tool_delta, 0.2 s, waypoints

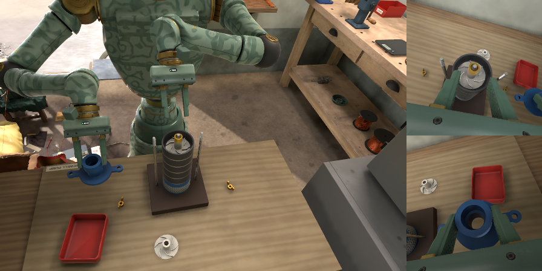R -245 599 413, 16 71 -69, -97 0 -22, 50. L -25 469 494, 16 70 -70, -97 0 -23, 42. Base. Camera 782, 7 74 67, 100 -10 0

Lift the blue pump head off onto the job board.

R490499509500499501490 L500500508500499499500 B500500500
